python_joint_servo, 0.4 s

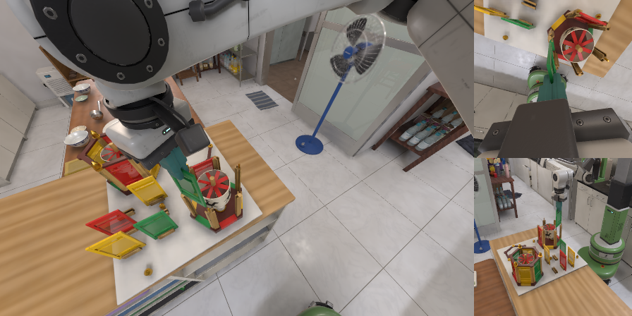R joints 34 108 -83 130 109 -85 65, 707 171 1165, 0 0 -100, 52 -86 0, 4. Torso joints 492. Base. Camera 508 158 1407, 54 -31 -78, -49 -87 0
arm.servo_j([0.591, 1.880, -1.440, 2.266, 1.894, -1.475, 1.135])
arm.gripper.move(0.004)
torso.move(0.492)
base.move(0.000, 0.000, 0.000)

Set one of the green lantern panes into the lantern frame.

arm.servo_j([0.587, 1.853, -1.481, 2.278, 1.846, -1.459, 1.143])
arm.gripper.move(0.000)
